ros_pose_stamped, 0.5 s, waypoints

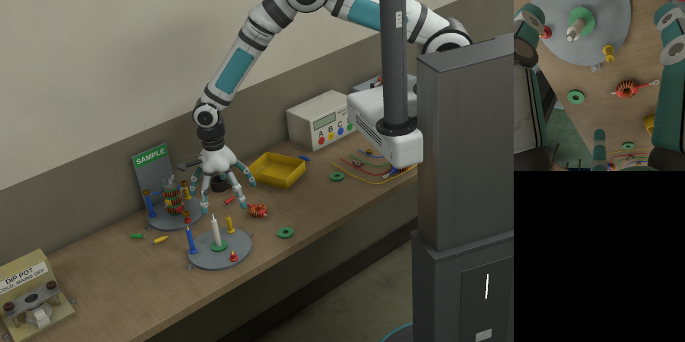R 266 559 162, 0 0 -100, 67 -74 0, 158, tips 0 -89 147, 85 -28 147, 52 73 147, -52 72 147, -86 -28 147. Base. Camera -1180 730 1078, 84 -16 -51, -27 -95 -14
pose: {position: {x: 0.2659, y: 0.5595, z: 0.1617}, orientation: {x: -0.933, y: -0.360, z: -0.003, w: 0.002}}
gripper: {position: 0.1581}
thumb: {thumb_x: 0.0000, thumb_y: -0.0894, thumb_z: 0.1468}
index: {index_x: 0.0852, index_y: -0.0280, index_z: 0.1466}
middle: {middle_x: 0.0523, middle_y: 0.0726, middle_z: 0.1466}
ring: {ring_x: -0.0522, ring_y: 0.0724, ring_z: 0.1467}
little: {little_x: -0.0859, little_y: -0.0280, little_z: 0.1467}
base: {forward: 0.0000, left: 0.0000, turn_left: 0.000}

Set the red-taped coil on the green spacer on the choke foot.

pose: {position: {x: 0.2753, y: 0.5471, z: 0.1721}, orientation: {x: -0.948, y: -0.318, z: -0.002, w: 0.001}}
gripper: {position: 0.1400}
thumb: {thumb_x: 0.0000, thumb_y: -0.0754, thumb_z: 0.1466}
index: {index_x: 0.0737, index_y: -0.0243, index_z: 0.1467}
middle: {middle_x: 0.0455, middle_y: 0.0627, middle_z: 0.1468}
ring: {ring_x: -0.0454, ring_y: 0.0625, ring_z: 0.1469}
little: {little_x: -0.0739, little_y: -0.0242, little_z: 0.1470}
base: {forward: -0.0001, left: -0.0001, turn_left: 0.000}
